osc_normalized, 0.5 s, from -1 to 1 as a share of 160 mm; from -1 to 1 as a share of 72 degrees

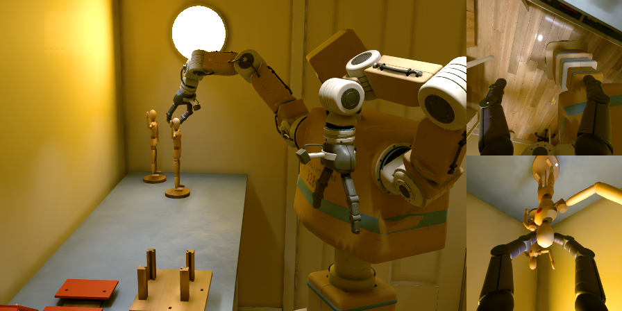R 276 -832 295, 18 -46 -87, 93 36 1, 22, tips 0 -18 144, 0 20 146. L 229 264 294, 0 0 -100, 0 -100 0, 126, tips 0 75 146, 0 -74 147. Base. Camera 769 1135 660, -34 -91 -24, -94 34 1

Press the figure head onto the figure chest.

[0.000, 0.000, 0.000, 0.000, 0.000, 0.000, 0.20, 0.000, -0.296, 0.108, 0.000, 0.368, 0.179, 0.000, 0.000, 0.000, 0.000, 0.000, 0.000, -1.00, 0.000, 0.000, 0.000, 0.000, 0.000, 0.000, 0.000, 0.000, 0.000]
